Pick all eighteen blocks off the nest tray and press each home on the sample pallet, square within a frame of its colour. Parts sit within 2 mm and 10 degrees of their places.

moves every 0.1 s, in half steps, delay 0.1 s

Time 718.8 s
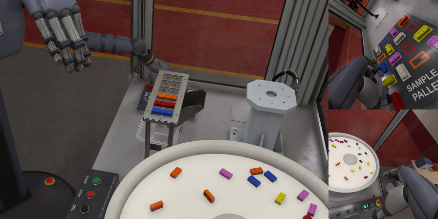C538 R461584395500600500567500426096t515488623i521606624m504606625r487607622l472604602e371569399 L511741595504597522401501514012t518473607i518434608m506456567r490459559l478459552e409677580

Lt499499500m500500505l501502504
Lt499496500i500505500m500499504r500500505l500501505
L499502501t500495500i501506500
L500502500501500501500i501506500
L500502500i501506499m500500501
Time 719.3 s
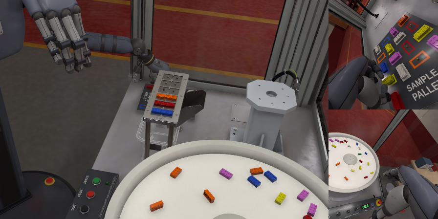C538 R461584395500600500567500426096t515488623i521606624m504606625r487607622l472604602e371569399 L511741595503597522401500514005t518468607i518439609m506456574r490460566l478461560e409677580

L500502500t500498500
L500504500t500498500
L500506500t500497500
L500508500t500497499
L499508499t500499498i500502499l501500499e501506493
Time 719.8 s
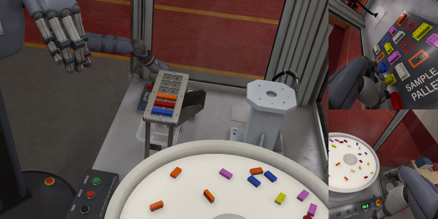C538 R461584395500600500567500426096t515488623i521606624m504606625r487607622l472604602e371569399 L511742595503597523401500514000t518464607i519444608m506456574r490460566l478461560e409677580

L499510499t500494496i501507496m500500498r500500498l501499498e501506493
L499512499t501488493i502512493m500500497r500500497l501500497e503504494
L499512501t502486492i503513493m500500497r500500497l501500497
L500514500m500500497r500500497
L499516499t502487493i502511495m500500497r500500497l500500498
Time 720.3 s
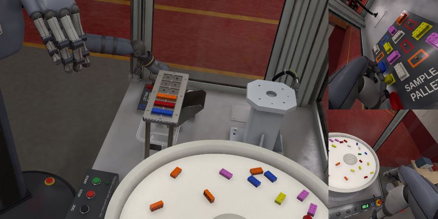C538 R460584395500600500567500426096t515488623i521606624m504606625r487607622l472604602e371569399 L511743595504597523401501514000t518463605i519447605m506456571r490460563l479461557e409678579

Lt502488494i502510496m500500497r500500497l500500498
Lt501489494i501508496m500500497r500500497l500500498
Lt501490495i501507497m500500497r500500497l500499498
L499518499t500491496i500506498m500500497l500499498
Lt501493497i499501501m500500497r500499498l500499498
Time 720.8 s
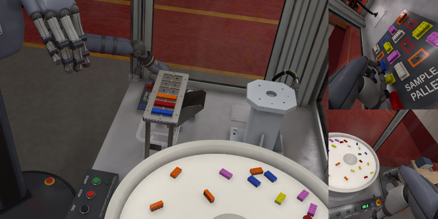C538 R460584395500600500567500426096t515488623i521606624m504606625r487607622l472604602e371569399 L511743595504597523401501514000t518463605i521452603m506456566r490460559l479460553e409678579

Lt501494498i500500502
L501510499t501497499i499497503m500500501r500500501l500500501
L500504497t500502501i498491505m500500506r500500506l500501504
L500496497t500505501i498487505m500499508r500501505l500501507
L501490499t500505501i498487504m500500508
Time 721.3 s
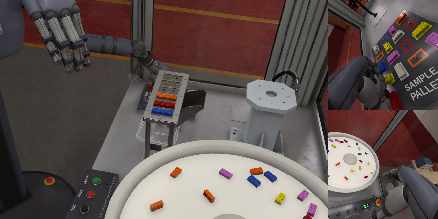C538 R460584395500600500567500426096t515488623i521606624m504606625r487607622l472604602e371569399 L511743595503597523401500514000t518464606i520447605m506457568r491460561l478460555e409678579

L500488500i498490503r500500502
L500488500i499496501r500500502
Li499500500
Li500502499r499500502
hold
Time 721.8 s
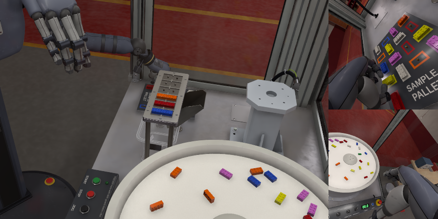C538 R460584395500600500567500426096t515488623i521606624m504606625r487607622l472604602e371569399 L511741595503597523401500514007t518468606i518436608m506457574r491460564l478461559e409678579

L500500500
Lt500496500i501504500
Li501505500
L497502500t500496500i501505500
L497506500i500504500
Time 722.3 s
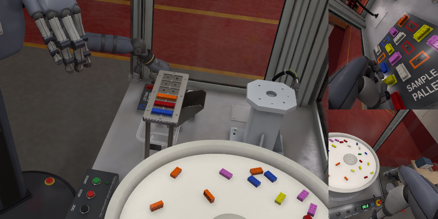C538 R461584395500600500567500426096t515488623i521606624m504606625r487607622l472604602e371569399 L511741595503597523401500514002t518465607i519441608m506457574r490460566l478461559e409678579

L499508501
L500510500t500498500
L500510500t500501499i500502499
L500510500t501494496i502508496m500500498r500499498l501500499
L500512500t502488492i503513493m500500497r500500497l501500497
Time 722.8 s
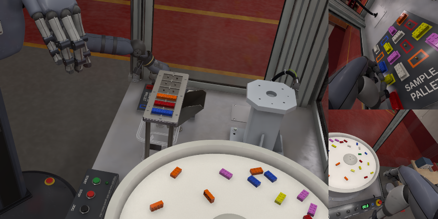C538 R460584395500600500567500426096t515488623i521606624m504606625r487607622l472604602e371569399 L511743595503597523401500514000t518463606i519445607m507457574r490460566l478461559e409678579

L497514500500500500500t502486492i503513493m500500497
L497516500t502488493i502509495m500500497r500500497l501500498
Lt501490494i501508496m500500497r500500497l501500498
L499520499t501491495i501507497m500500497l500500498
Lt500492496i500506498m500500497r500499497l500500498
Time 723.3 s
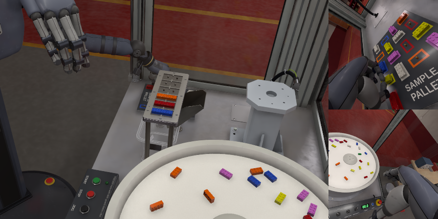C538 R460584395500600500567500426096t515488623i521606624m504606625r487607622l472604602e371569399 L511743595505597523401501514000t518464605i522449605m507456569r490460561l479460555e409678579

L497520497m500500497l500500498
L499522499i500502502m500500497r500499497l500499498
Lt501493498i500501502m500500497r500499498l500499498
L500522497
L500522497t501494498i500500503m500499498r500499499l500499499
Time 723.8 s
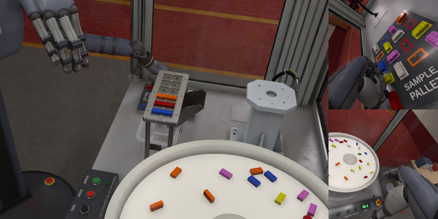C538 R460584395500600500567500426096t515488623i521606624m504606625r487607622l472604602e371569399 L511744595505597523401501514000t518464605i520452602m507456564r490459557l478459552e409678579

Li499499503r500499499l500499499
Lt500495498r500499499
Lr500499499
Lt500495499i499498504
Lt500496499
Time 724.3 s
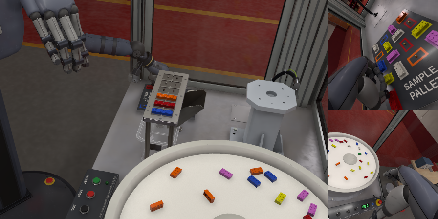C538 R460584395500600500567500426096t515488623i521606624m504606625r487607622l472604602e371569399 L511744595505597523401501514000t518464605i520452602m507455563r490458556l478458551e409678579

L501512496t500498500i499494505m500500502r500501502l500501501
L501502496t500503501i498488505m500501507r500502506l500501503
L501486496t500507501i497484505r500503506l501502506
L503466494500502500500t500507501i497484504m499501508r500501507
L505440494500510503500i499490501
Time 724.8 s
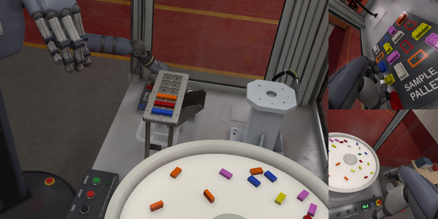C538 R461584395500600500567500426096t515488623i521606624m504606625r487607622l472604602e371569399 L511742595504597522401500514006t518469606i518439607m507456569r490460562l478460556e409678579

L506418487499518507500i500497500r500499503l500500502
L509406478496524510500i500501500m500499502l500500502e515462549
L510404468496528513500e525460550
L512404460495530514500i500501500e532458548
L512406451494532513500
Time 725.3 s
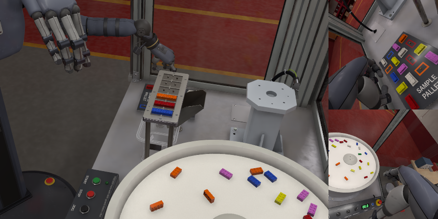C538 R460584395500600500567500426096t515488623i521606624m504606625r487607622l472604602e371569399 L513719589500598520406494533011t518471607i518435608m506456574r490459566l478461559e411670589

L508408443492534512500
L505412437492534512500
L502418432492534512500
L502422426491536510500
L500428422492536509500
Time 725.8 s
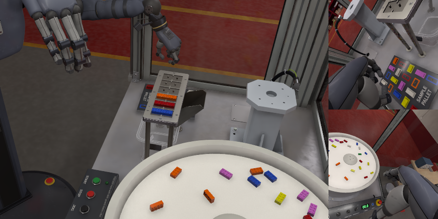C538 R461584395500600500567500426096t515488623i521606624m504606625r487607622l472604602e371569399 L514696573496599515422487561011t518471607i518435608m506456574r490459566l478461559e422660599

L498434418490536508500
L497440414489536506500
L494446411489536503500
L494450408489534503500
L492456407490534502500
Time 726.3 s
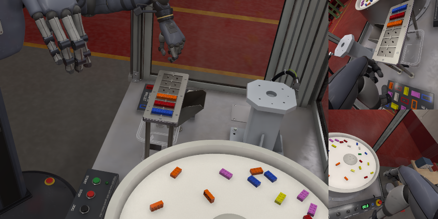C538 R461584395500600500567500426096t515488623i521606624m504606625r487607622l472604602e371569399 L513680550495599509447490584011t518471607i518435608m506456574r490459566l478461559e436654600

L491462403489536501500
L489468401489536501500
L489474401490536499500
L489480404489536498500
L488486406489536498500
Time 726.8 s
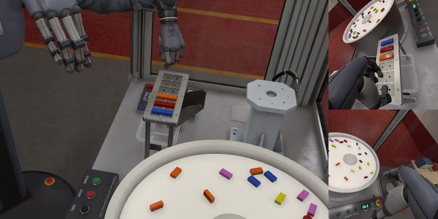C538 R461584395500600500567500426096t515488623i521606624m504606625r487607622l472604602e371569399 L510671524496600502477497597011t518471607i518435608m506456574r490459566l478461559e451649596

L488492409490534496500
L491502417490534496500
L492510428490534496500e544474478
L494516449490532496500
L497520470491526498500
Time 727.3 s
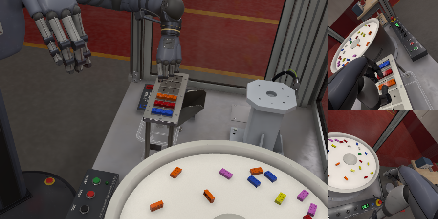C538 R461584395500600500567500426096t515488623i521606624m504606625r487607622l472604602e371569399 L507671502498600495510505599011t518471607i518435608m506456574r490459566l478461559e466642589

L499528486493514499500
L498532496
L499522501
L500508500500500500500
hold
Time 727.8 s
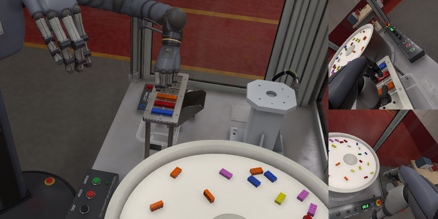C538 R461584395500600500567500426096t515488623i521606624m504606625r487607622l472604602e371569399 L507677499498600491519509598011t518471607i518435608m506456574r490459566l478461559e467643587

hold
L500518500
L500536500
L500540500
L500532500501498499500
